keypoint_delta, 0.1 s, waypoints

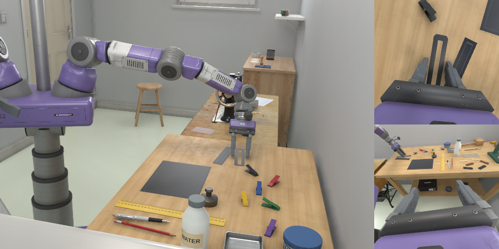R -509 331 1023, 90 40 -16, -13 -10 -99, 94. L 217 532 1280, -6 91 -41, -99 0 15, 43. Camera 1389, 1 32 95, 100 -4 0

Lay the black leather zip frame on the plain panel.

R501500500 L500503499505501498494501501
